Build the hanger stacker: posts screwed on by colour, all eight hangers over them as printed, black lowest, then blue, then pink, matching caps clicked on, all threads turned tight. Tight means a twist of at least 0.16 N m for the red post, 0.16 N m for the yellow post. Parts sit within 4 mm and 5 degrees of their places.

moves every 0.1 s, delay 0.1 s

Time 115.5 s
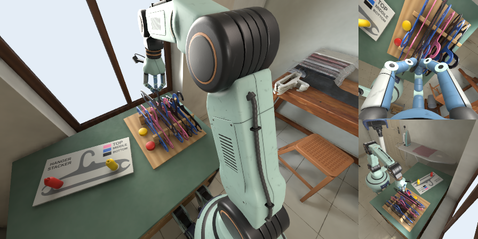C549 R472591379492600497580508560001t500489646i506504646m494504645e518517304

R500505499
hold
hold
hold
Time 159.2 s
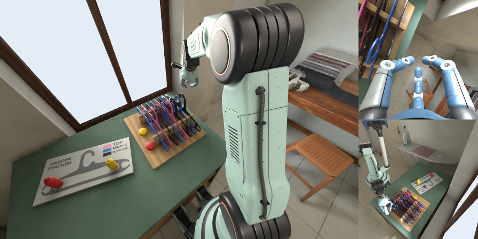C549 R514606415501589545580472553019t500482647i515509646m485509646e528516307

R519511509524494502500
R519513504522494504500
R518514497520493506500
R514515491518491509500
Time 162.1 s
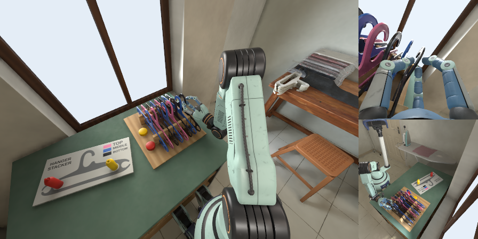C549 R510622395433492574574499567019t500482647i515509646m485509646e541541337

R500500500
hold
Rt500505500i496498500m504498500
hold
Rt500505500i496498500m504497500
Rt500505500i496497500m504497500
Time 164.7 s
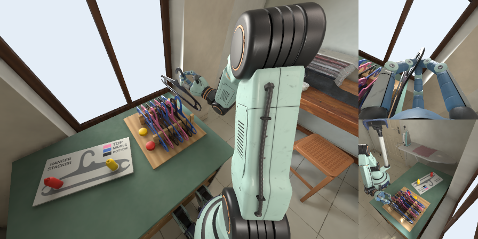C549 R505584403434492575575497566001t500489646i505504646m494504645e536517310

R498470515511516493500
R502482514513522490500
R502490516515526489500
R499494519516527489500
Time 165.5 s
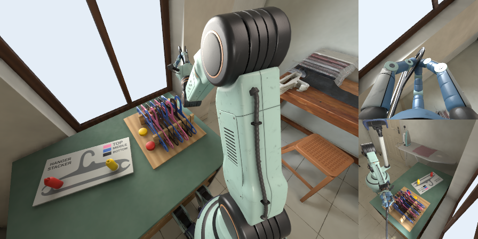C549 R503569420490469594591458496001t500489646i505504646m494504645e524518308

R486496520508534491500
R484497516505535493500
R484498512503534494500
R484500509500532496500
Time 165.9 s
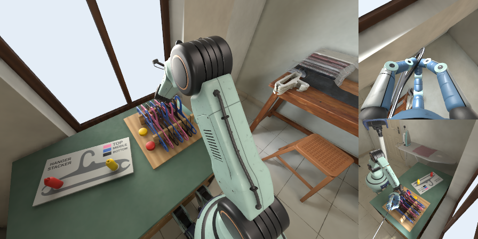C549 R498566428531458585570450449001t500489646i505504646m494504645e511530318

R485501506498529498500
R488502503497525499500
R491503501496519499500
R494502500497512499500
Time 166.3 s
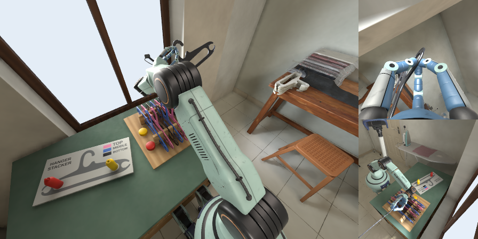C549 R493567430562459567542446427001t500489646i505504646m494504645e499547325

R497500499499506500500
R499500499500502500500
hold
hold
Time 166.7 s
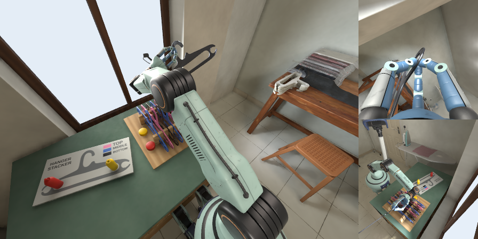C549 R492567429568460562536444425001t500489646i505504646m494504645e495552327

hold
B500502500
B500505500
B500509500
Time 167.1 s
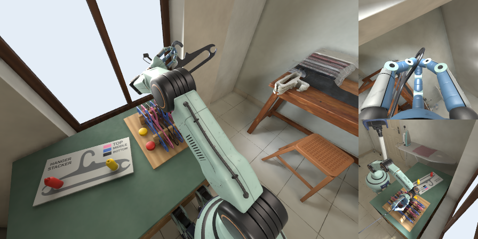C549 R492567429567460562536444425001t500489646i505504646m494504645e495552327

B500513500
R499500500 B500517500
B500520500
B500523500
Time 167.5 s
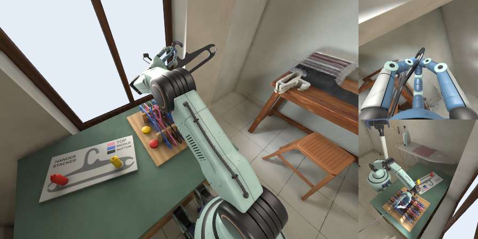C549 R492567430567460562536444425001t500489646i505504646m494504645e496552328

B500525500
B500528500
B500531500
B500533500
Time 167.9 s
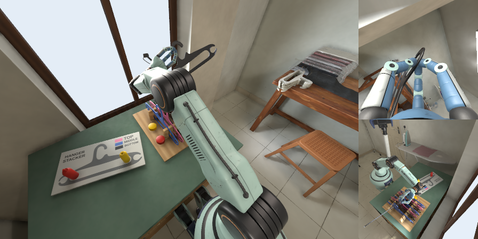C549 R492567430567460562536444425001t500489646i505504646m494504645e497552328

B500535500
B500536501
B500537501
B500538500
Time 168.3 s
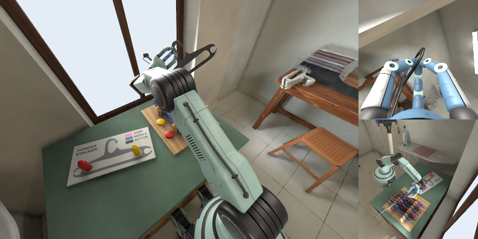C549 R492567430567460562536445425001t500489646i505504646m494504645e497552329

B500539500
B500539500
B500538500
B500536500
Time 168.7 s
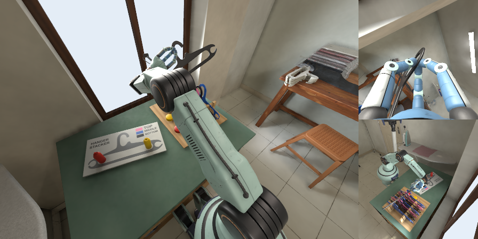C549 R492567430567460562536445425001t500489646i505504646m494504645e497552329

B500535500
B500534500
B500532500
B500529500
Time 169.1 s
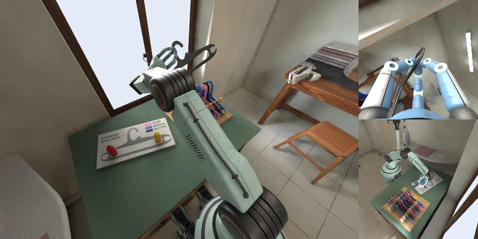C549 R492567430567460562536445425001t500489646i505504646m494504645e497552329

B500527500
B499524500
B499521500
B500518500
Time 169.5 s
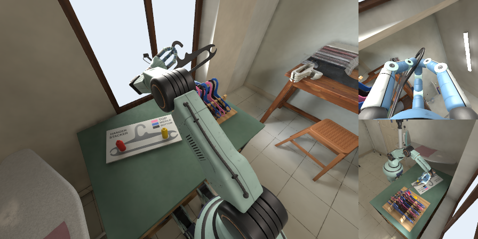C549 R492567430567460562536444425001t500489646i505504646m494504645e497552328

B500514501
B500510501
R501500500 B500506500
hold
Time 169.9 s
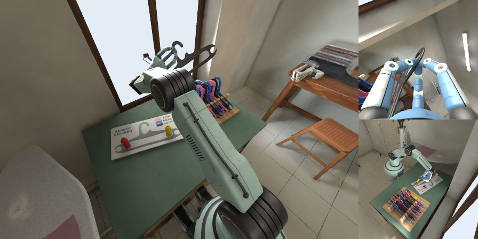C549 R492567430567460562536445425001t500489646i505504646m494504645e496552328

B500501500
B500501500
B500502500
B500504500
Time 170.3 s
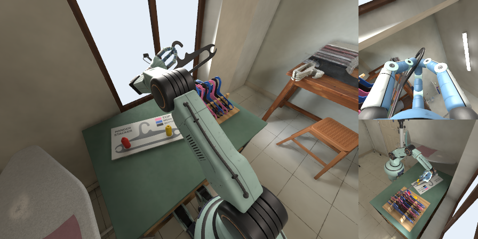C549 R492567430567460562536445425001t500489646i505504646m494504645e495552327

B500505500
B500505500
B500505500
B500506500
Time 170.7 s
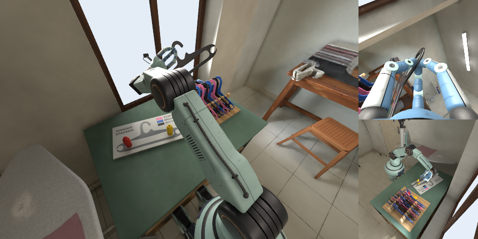C549 R492567430567460562536445425001t500489646i505504646m494504645e496552328

B500507500
B500508500
B500509500
B500509500
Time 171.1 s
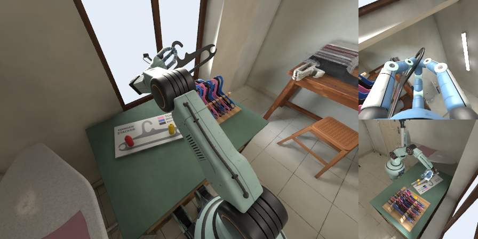C549 R492567430567460562536445425001t500489646i505504646m494504645e496552328

B500510500
B500510500
B500510500
B500510500
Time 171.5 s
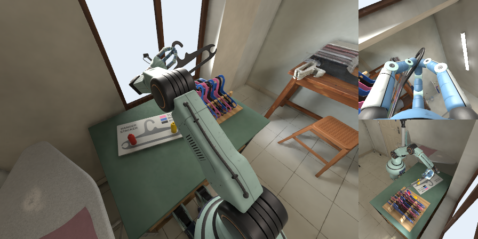C549 R492567430567460562536445425001t500489646i505504646m494504645e496552328

B500511500
B500511500
B500511500
B500510500
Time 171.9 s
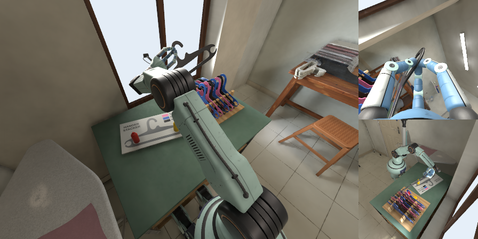C549 R492567430567460562536445425001t500489646i505504646m494504645e496552328

B500510500
B500510500
B500510500
B500510500
